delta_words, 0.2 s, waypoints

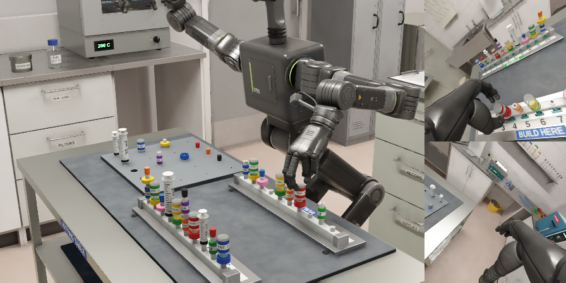R -270 260 2209, 0 100 0, -87 0 -50, 96, tips 15 -12 123, 21 106 124, 4 106 125, -13 107 122, -28 104 102. L 193 563 1294, -2 100 -2, 70 3 72, 35, tips 14 -22 124, 24 -72 126, 6 -72 125, -10 -41 59, -21 -40 54. Base. Camera 1534, -1 33 94, 100 2 0

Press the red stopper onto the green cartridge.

R right 0 L left 12 up 19 away 26 ccw 1 open 2t500501500i500499500m500499500r500500504l500500502
